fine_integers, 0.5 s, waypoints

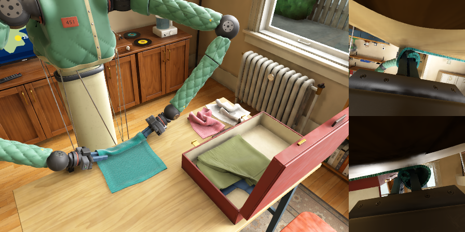R 443 -108 21, 0 92 -40, -100 0 0, 17. L 431 99 29, 0 -93 -38, 100 0 0, 3. Base. Camera 1314 -293 939, -64 44 -63, 56 83 1
44292,-10760,2080,-15048,15045,9822,1686,43124,9937,2899,14851,14898,-10056,329,0,0,0

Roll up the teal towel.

44234,-10711,2072,-15059,15080,9810,1019,43124,9943,2868,14846,14920,-10063,396,-5,0,2
